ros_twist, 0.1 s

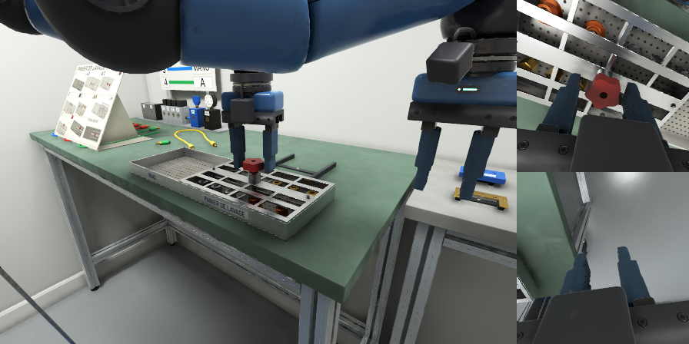R 491 -486 96, -1 0 -100, 2 -100 0, 34. L 466 -208 72, 0 -1 -100, -25 97 -1, 50. Base. Camera 131 -497 224, 72 60 -36, 64 -77 -2

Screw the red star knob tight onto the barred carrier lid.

right_twist: {linear: {x: 0.000, y: 0.000, z: 0.000}, angular: {x: 0.00, y: 0.00, z: 0.00}}
right_gripper: {position: 0.034}
left_twist: {linear: {x: 0.000, y: 0.000, z: 0.000}, angular: {x: 0.00, y: 0.00, z: 0.00}}
left_gripper: {position: 0.055}
cmd_vel: {linear: {x: 0.000, y: 0.000}, angular: {z: 0.00}}
